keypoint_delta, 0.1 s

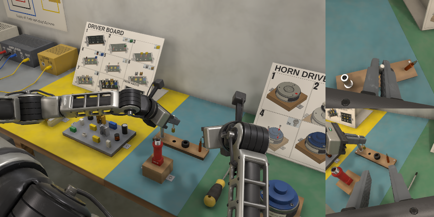R 139 478 613, -14 56 82, 99 0 16, 30. L 44 581 810, 64 63 43, 55 0 -83, 5. Base. Camera 691, 0 55 84, 100 -1 0

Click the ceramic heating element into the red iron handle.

R500500500 L490454480500500498507500490 B500500500
